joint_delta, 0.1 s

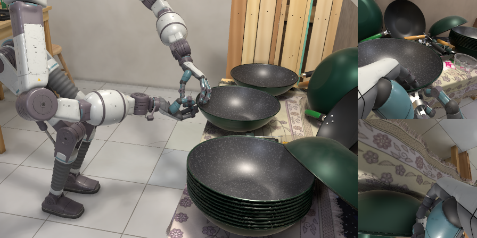R joints 39 27 -57 97 -70 -25 -61, 659 29 633, 88 22 42, 27 50 -82, 2, tips 24 42 133, 27 75 135, 9 54 93. L joints 76 53 -85 108 31 -21 82, 622 61 647, -11 -62 -77, -99 16 1, 71, tips 27 -27 153, 30 -114 155, 5 -121 154. Torso joints 394. Base. Camera 923 -1478 1347, -20 87 -46, 97 23 2

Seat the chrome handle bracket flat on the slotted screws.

R500500500500501500499501t500500500i500500500m500500500 L523501478497532503486485t500498500i498504499m500500501 B500500500
